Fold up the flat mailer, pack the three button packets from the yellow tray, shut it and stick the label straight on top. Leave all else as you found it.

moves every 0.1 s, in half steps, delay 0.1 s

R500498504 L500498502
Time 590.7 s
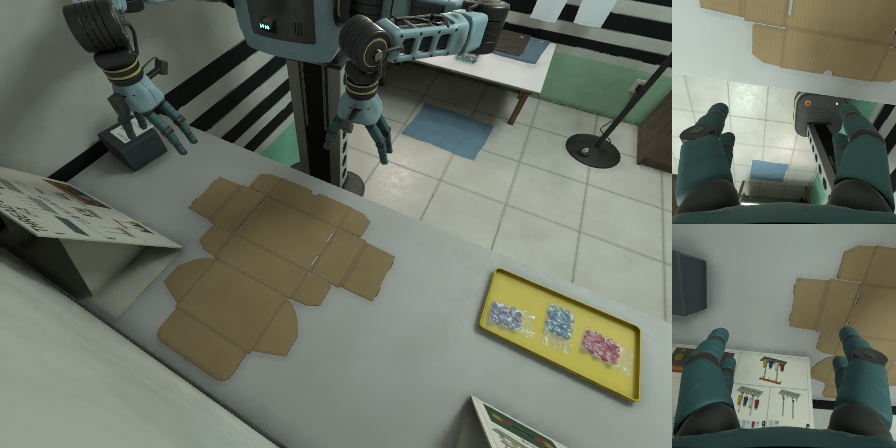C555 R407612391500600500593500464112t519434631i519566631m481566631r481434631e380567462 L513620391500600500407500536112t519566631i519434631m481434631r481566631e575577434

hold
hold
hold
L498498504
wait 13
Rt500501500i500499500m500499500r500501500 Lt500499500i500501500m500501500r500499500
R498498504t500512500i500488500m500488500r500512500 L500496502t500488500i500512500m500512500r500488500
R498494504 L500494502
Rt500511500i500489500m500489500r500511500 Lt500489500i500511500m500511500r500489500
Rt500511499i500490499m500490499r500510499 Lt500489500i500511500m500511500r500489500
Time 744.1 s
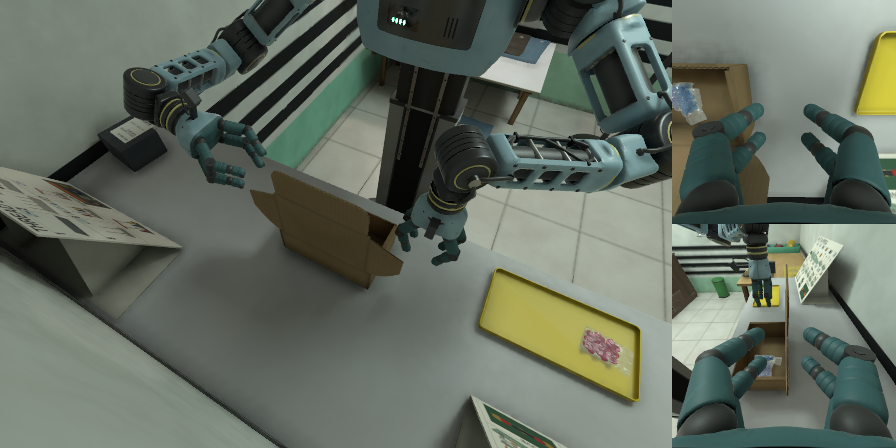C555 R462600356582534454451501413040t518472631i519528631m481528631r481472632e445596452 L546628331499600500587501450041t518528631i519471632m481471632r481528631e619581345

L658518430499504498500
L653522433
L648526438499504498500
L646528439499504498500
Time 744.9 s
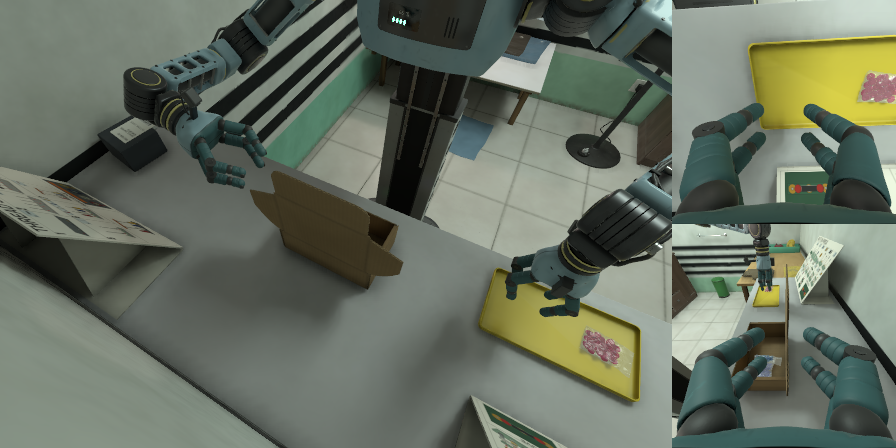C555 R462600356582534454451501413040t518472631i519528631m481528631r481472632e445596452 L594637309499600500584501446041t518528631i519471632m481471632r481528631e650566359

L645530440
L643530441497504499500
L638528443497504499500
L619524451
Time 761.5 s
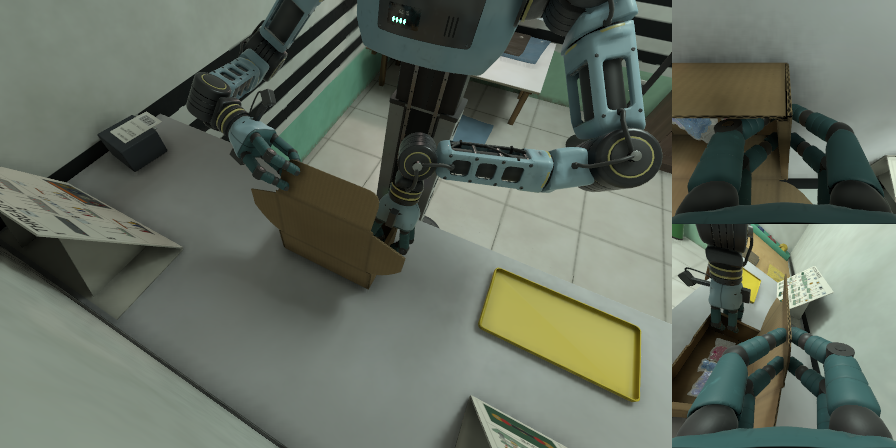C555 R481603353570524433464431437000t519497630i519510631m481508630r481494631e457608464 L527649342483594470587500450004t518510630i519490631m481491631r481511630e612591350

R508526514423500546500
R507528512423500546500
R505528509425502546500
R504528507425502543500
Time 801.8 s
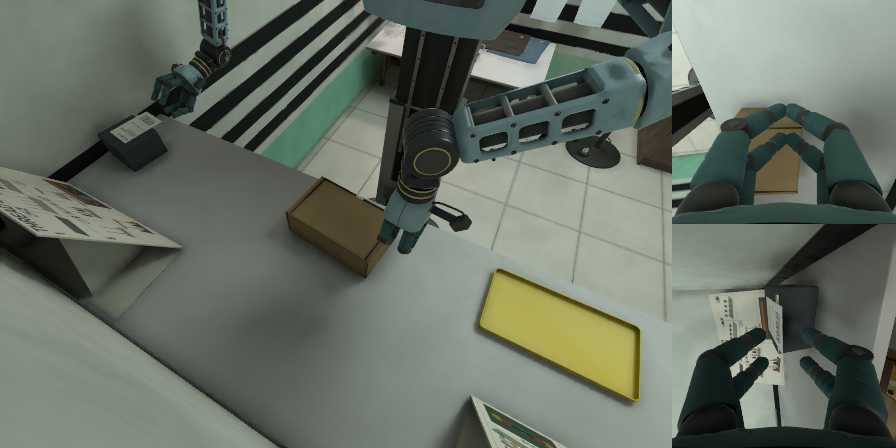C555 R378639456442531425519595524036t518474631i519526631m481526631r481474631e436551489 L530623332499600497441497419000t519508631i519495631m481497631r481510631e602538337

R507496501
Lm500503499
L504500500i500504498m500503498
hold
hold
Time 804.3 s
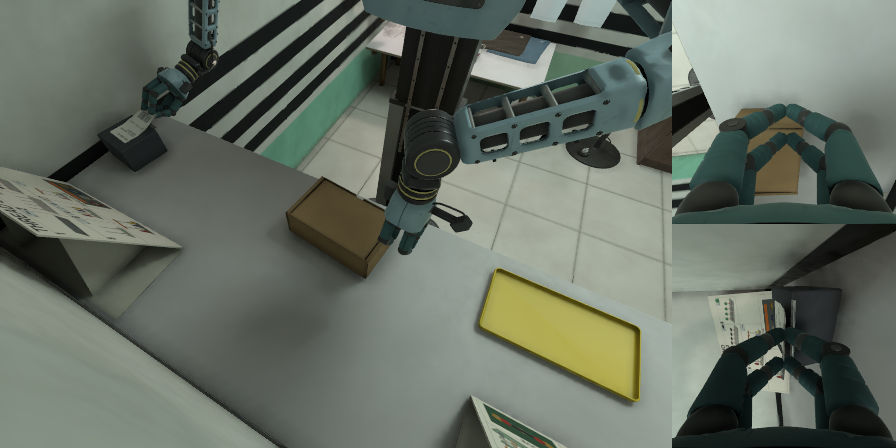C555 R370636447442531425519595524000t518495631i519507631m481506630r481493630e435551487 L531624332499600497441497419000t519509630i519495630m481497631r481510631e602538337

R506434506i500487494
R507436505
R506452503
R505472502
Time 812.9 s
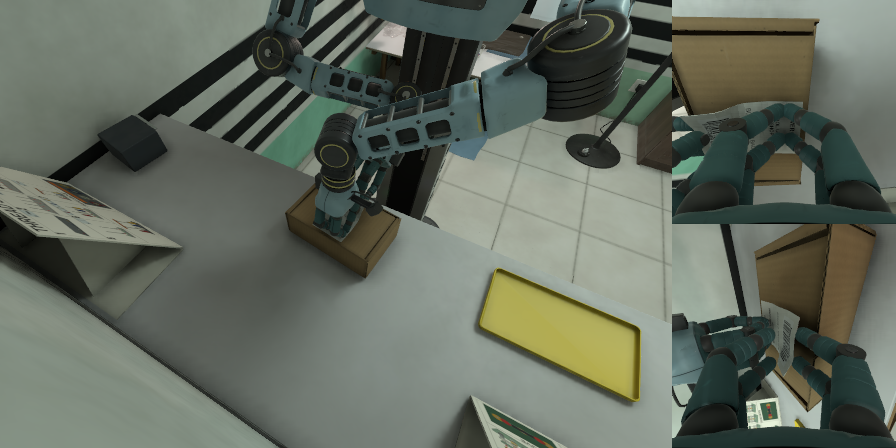C555 R511635370452557433534582546020t518483631i519520631m481517631r481483631e468593436 L501638350498600497442496419000t519506631i519494631m481495631r481508631e571550345

R503498505i500501500 Lt500491496i500514493m500513494r500487494
R507500510
R512498518i500499500
R518498524
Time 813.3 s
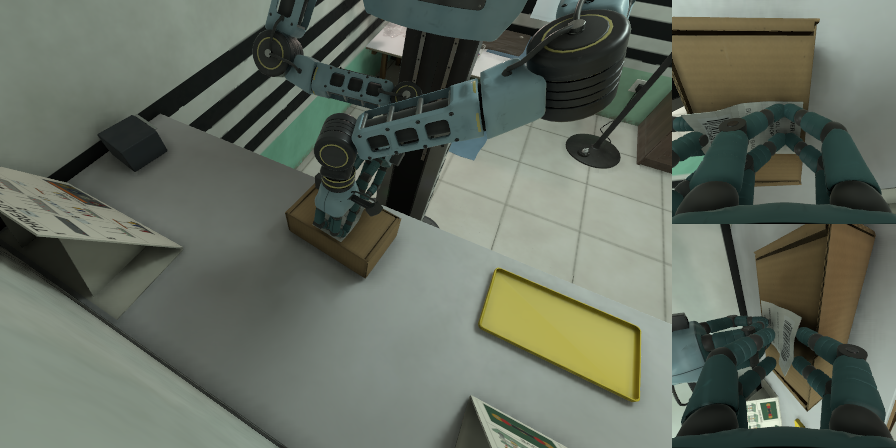C555 R512635371452557433534582546021t518483631i519521631m481517631r481483631e469593436 L501638350498600497441496419000t519506631i519495631m481496630r481507630e570550345

R519496526i500497500
R519496526i500497500
R517498523
hold
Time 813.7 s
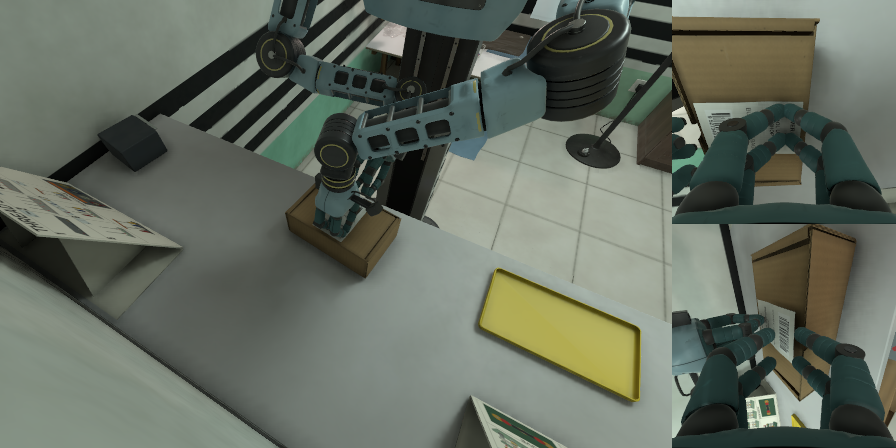C555 R515634375452557433534582546018t518483631i519518631m481517631r481483631e470594437 L501638350498600496441496419000t519506631i519495631m481496630r481507630e570550346

hold
hold
hold
hold
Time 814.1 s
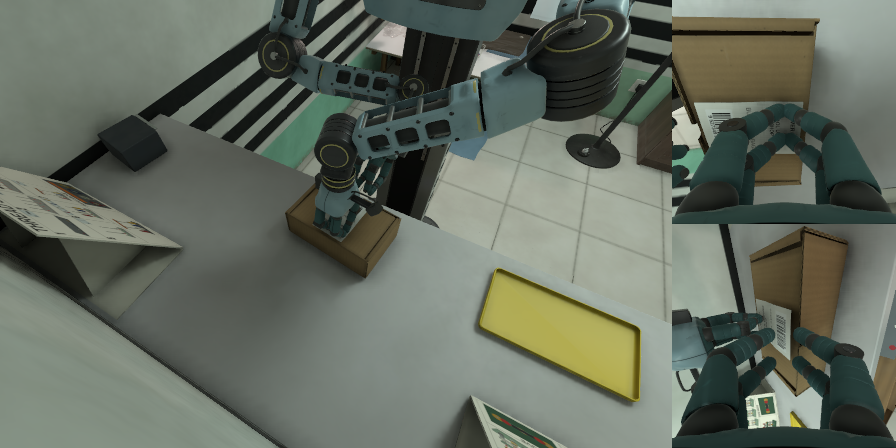C555 R516634376452557433534582546018t518483631i519517631m481517631r481483631e471594438 L501638350498600496441496419000t519506631i519495631m481496630r481507630e570550346

hold
hold
hold
hold
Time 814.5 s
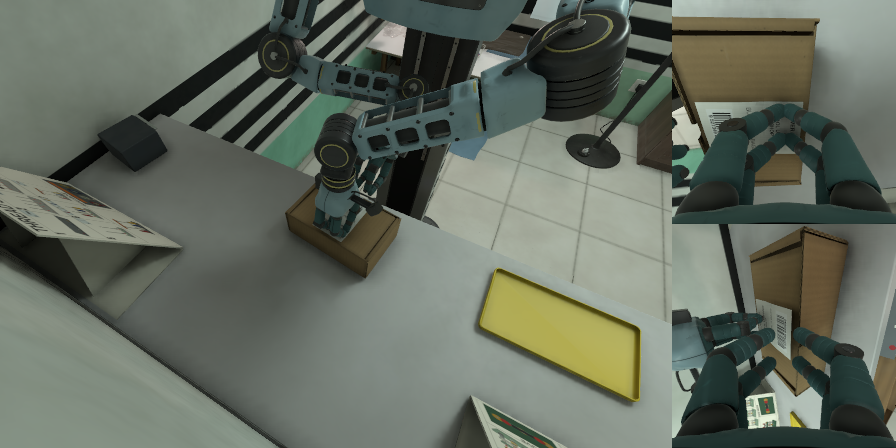C555 R516634376452557433534582546018t518483631i519517631m481517631r481483631e471594438 L501638350498600496441496419000t519506631i519495631m481496630r481507630e570550346

R492494514t500492500i500507500m500507500r500493500 L501498506i500513494r500488495
R480486529t500480500i500519500m500519500r500481500 L500484513t500497498i500506497m500505497r500494497
R463480550497500504500t500480500i500520500m500520500r500480500 L495482532t500507500i500494500m500493500r500505500
R449476566494500506500r500485500 L488486550t500513500i500487500m500486500r500511500
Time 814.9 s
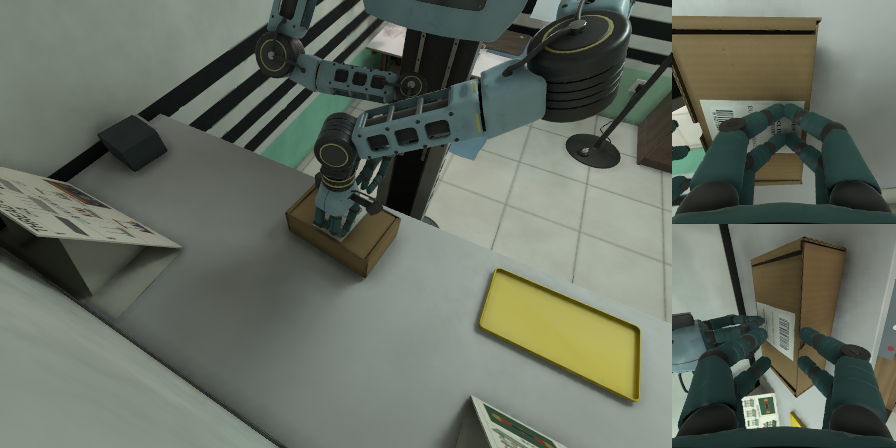C555 R514633378453558434534582547041t518471631i519528631m481527632r481473631e469594438 L501638351499600497441497419000t519506631i519494631m481495630r481508630e570550345

R436476576490500507500 L488504550m500486501r500511501
R426478581487500509500e434476579 L491520539
R420480580485500510500i500501500e436474601 L495522521
R418480579484502513500e443472617 L500514509i500498500m500498500
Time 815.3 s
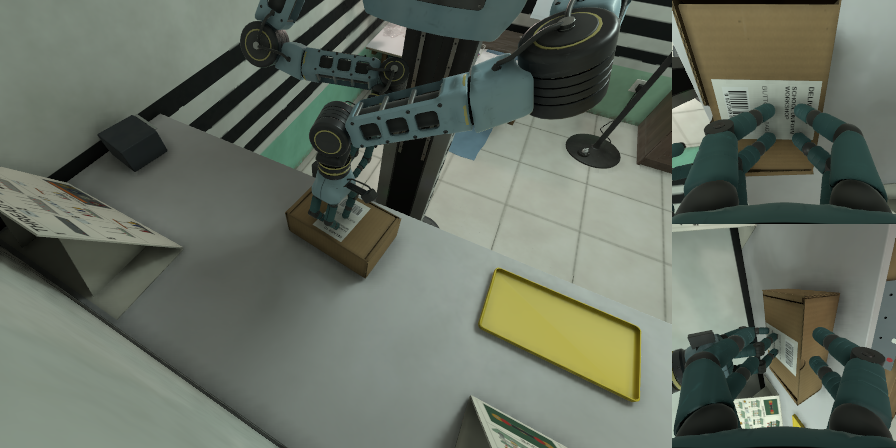C555 R503629390451552430530586542060t518462631i519538631m481538631r481462631e458590450 L499638358499600497441497419021t519519631i519482631m481482631r481518631e568550347

R418480579483500514500e446464618 L503496505
R419480578483500514500 L507486508
R428484569484500513500 L515482519
R442486557487500509500 L524486532
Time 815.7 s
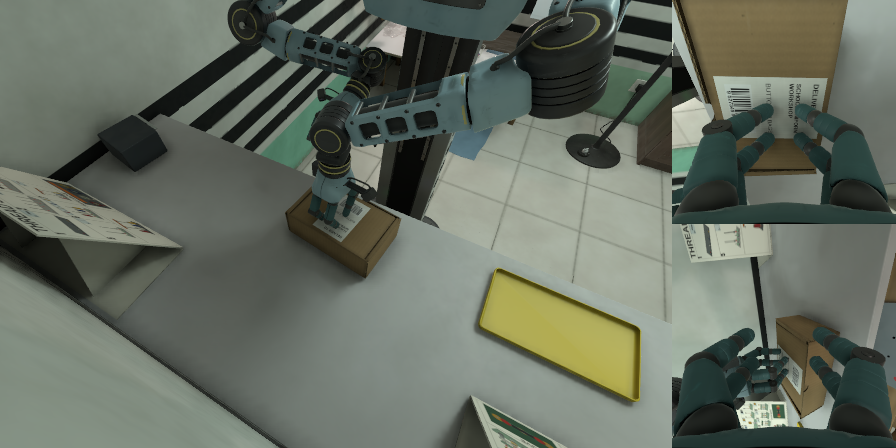C555 R490626401448542426525591534060t518462631i519538631m481538631r481462631e449584467 L500637359498600497441497419022t519519631i519481631m481481631r481519631e568549347

R464490538490502507500 L532494542
R482494521 L536504544
L528514535
L519524522
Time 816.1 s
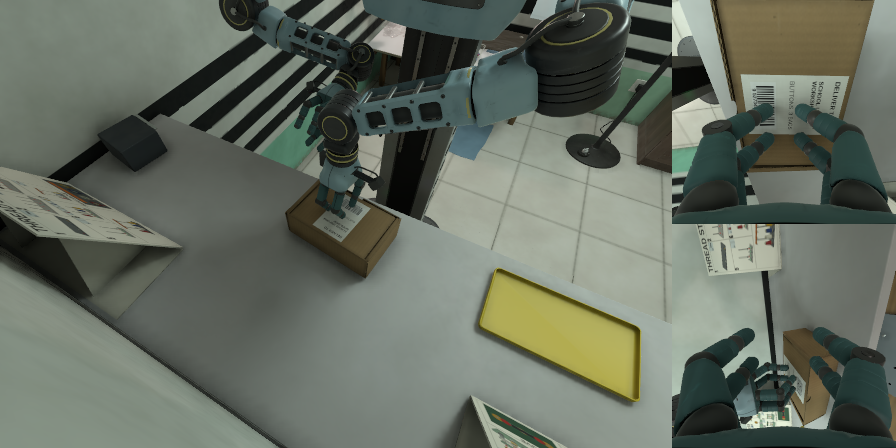C555 R485625406446538425522593531060t518462631i519538631m481538631r481462631e446581471 L504637364498600497441496419022t519519631i519481631m481481631r481519631e570548346

L510522510
L505512504
L507496501
L510484497
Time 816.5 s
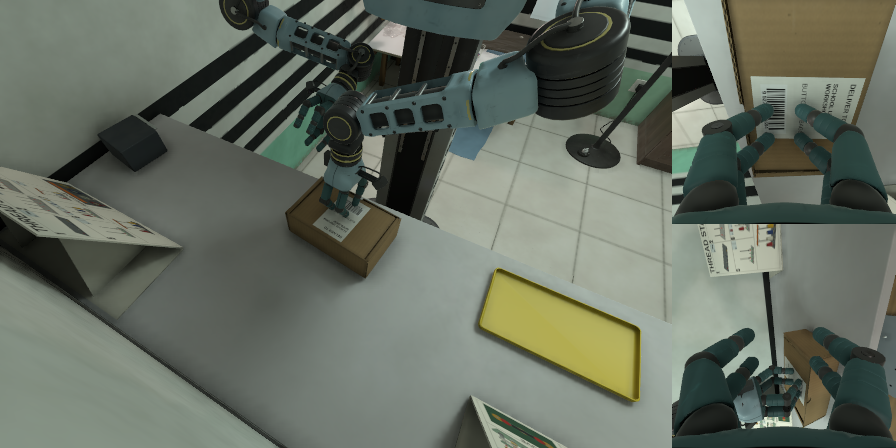C555 R485625406446538425522593530060t518462631i519538631m481538631r481462631e446580471 L505639366498600497442496419022t519519631i519481631m481482631r481520631e570549346

L522484486r500499500
L531488478
L532506480
L525518487
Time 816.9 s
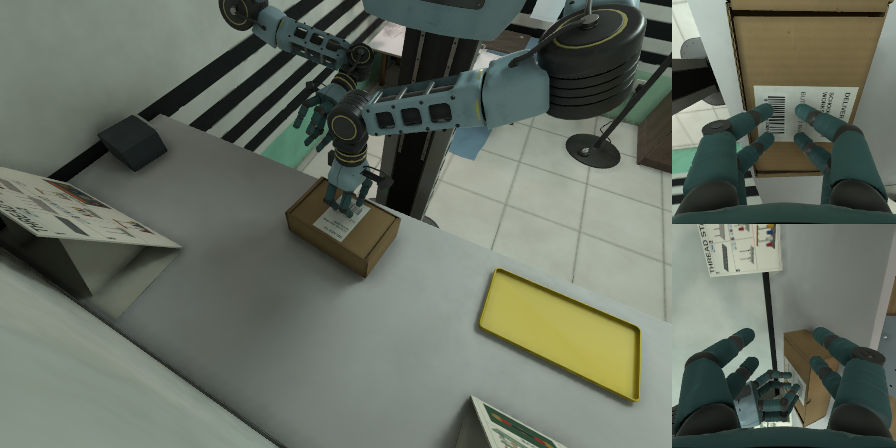C555 R485625406446538425522593530060t518462631i519538631m481538631r481462631e446581471 L508637364498600497441497419022t519519631i519481631m481481631r481519631e573548344

L514520492
hold
hold
L504508500
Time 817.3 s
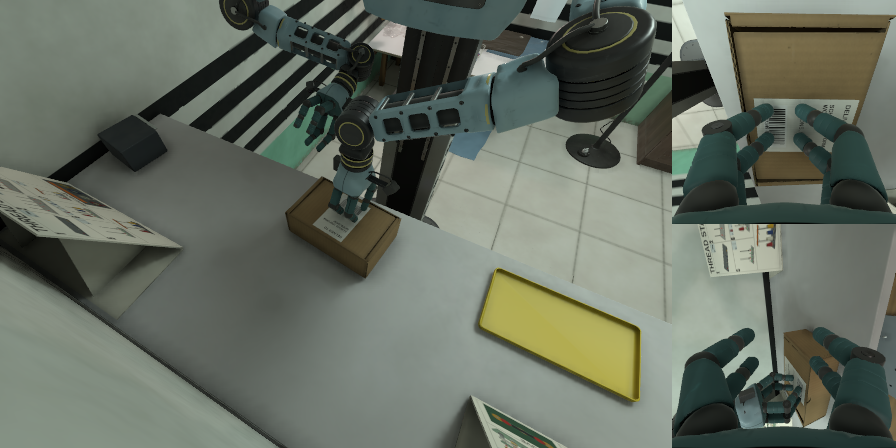C555 R485625406446538425522593530060t518462631i519538631m481538631r481462631e446581471 L510639363498600497441496419022t519519631i519481631m481481631r481519631e575548343

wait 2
Li500499501
Lm500500501
R504498500 Lt500501501
hold
Lr500500501
hold
R502500499
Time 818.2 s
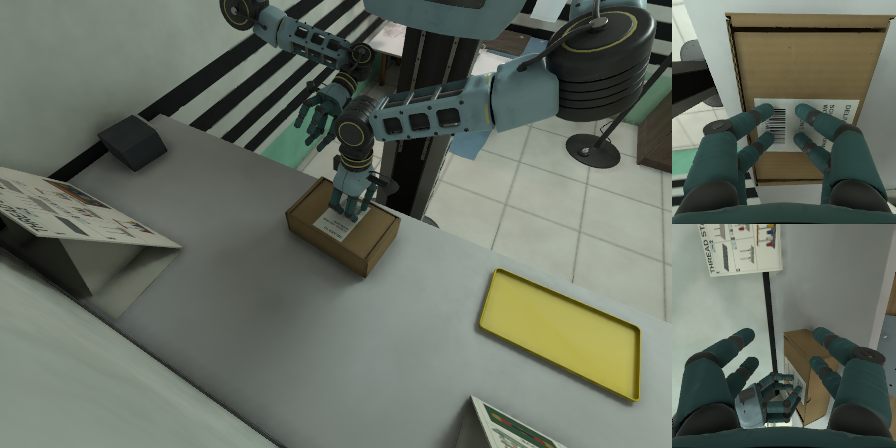C555 R485625406446538425522593530060t518462631i519538631m481538631r481462631e446581471 L510639363498600497441496419021t519519631i519482631m481481631r481519631e575548343

hold
Li500498500
L504506500t500506500i500492500m500494500r500506500
L504488500t499521500i500478500m500480500r500520500
L506466499t499526499i500474499m500474499r500526499e503474494
L518440488t500522499i500480499m500477499r500525499
L536424474t500505499i500495499m500493499r500508499
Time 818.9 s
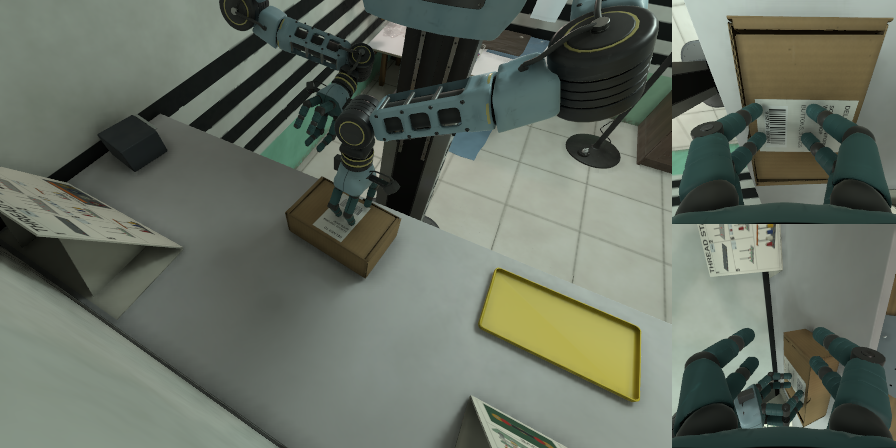C555 R485625406446538425522593531060t518462631i519538631m481538631r481462631e446581471 L510638363498600497441497419055t518536631i519465631m481467631r481533632e575547343

L564426454t501496500i500503500m500501500r500498500
L586438435m500505500
L601448422
L607456417t500498500r500498500
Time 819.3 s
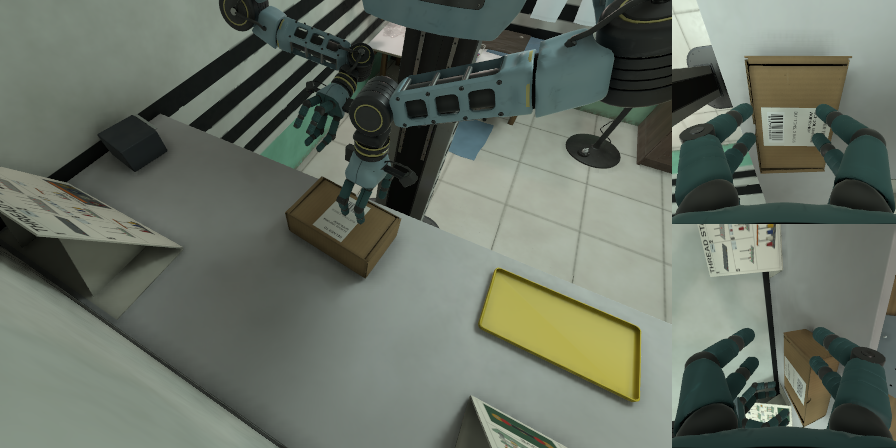C555 R485625406446538425522593530060t518462631i519538631m481538631r481462631e446581471 L517627357498600497441496419064t519540631i519460631m481460631r481540631e585539339

L609458416
L605460420r500499500e615468501
L593464431e597472507
L575472446
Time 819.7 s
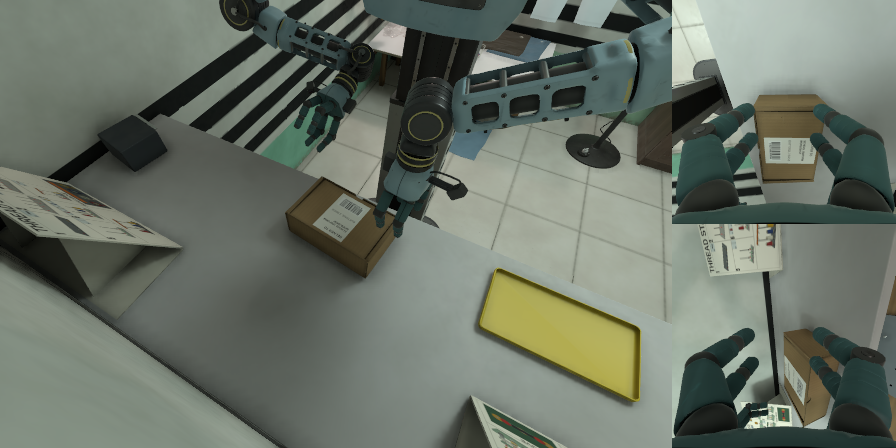C555 R485625406446538425522593531060t518462631i519538631m481538631r481462631e446581471 L533620344498600497441496419061t519538631i519461631m481462631r481539631e604534337

L549482464
hold
hold
L504498498
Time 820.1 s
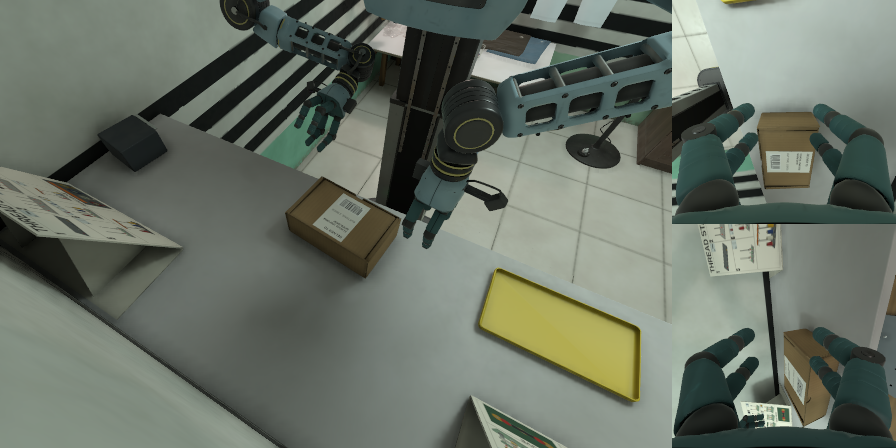C555 R485625406446537425522593530060t518462631i519538631m481538631r481462631e447581471 L542617337498600497441497419061t519538631i519462631m481462631r481538631e614532338

hold
hold
hold
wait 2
R500500504
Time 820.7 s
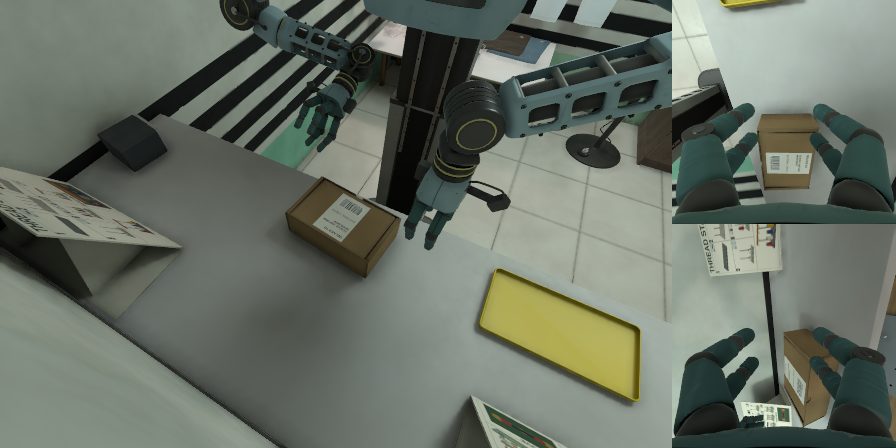C555 R485625406446538425522593531060t518462631i519538631m481538631r481462631e447581471 L543616336499600497441497419061t519538631i519462631m481462631r481538631e614532338

hold
hold
hold
hold
hold
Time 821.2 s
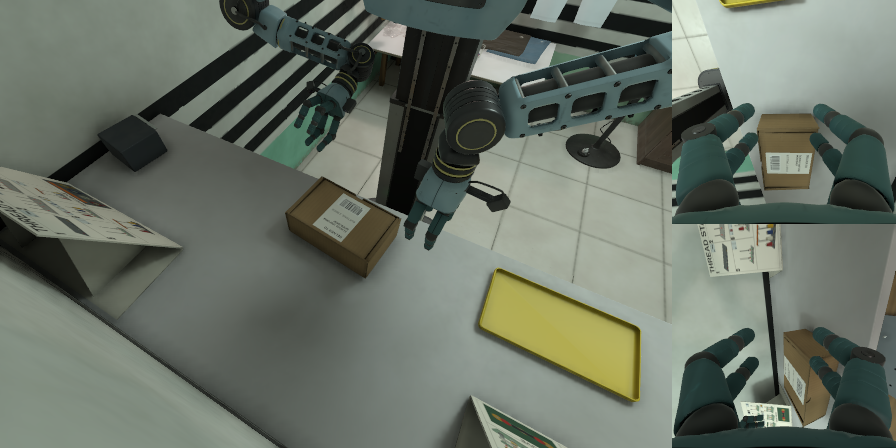C555 R485625406446538425522593530060t518462631i519538631m481538631r481462631e446580471 L543616336499600497441497419061t519538631i519462631m481462631r481538631e614532338

hold
hold
hold
hold
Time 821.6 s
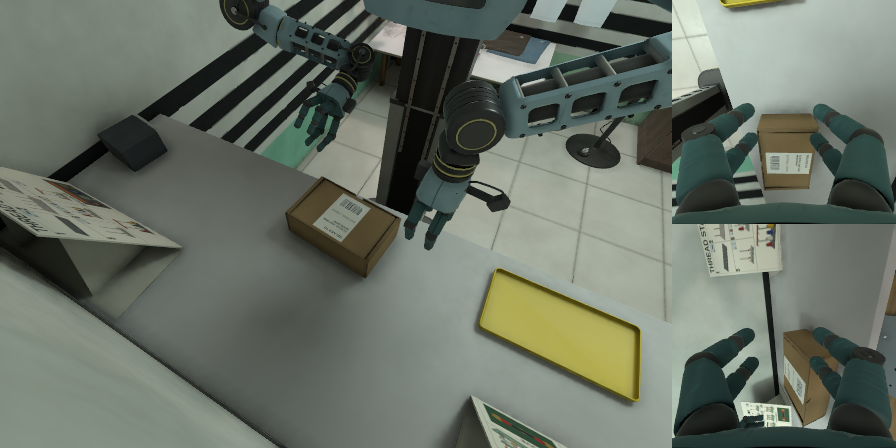C555 R485625406446538425522593531060t518462631i519538631m481538631r481462631e447580471 L543616336499600497441497419061t519538631i519462631m481462631r481538631e614532338

done
